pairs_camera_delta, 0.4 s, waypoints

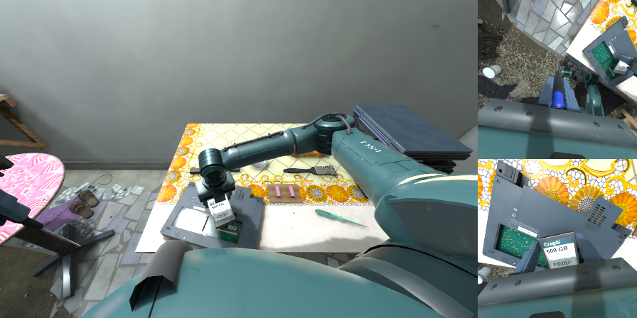R -74 142 561, -3 63 78, 92 -29 27, 69. L -361 87 252, 0 71 71, 94 -24 24, 17. Base. Head -20 45. Camera 573, 0 -71 -71

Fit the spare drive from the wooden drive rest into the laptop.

R: position x=-90 y=+17 z=-18 rotation rx=-0.3 ry=-25.2 rz=-24.9 grip=-6 | L: position x=+0 y=+0 z=+0 grip=-17 | base forward=+0 left=+0 turn_left=+0.0
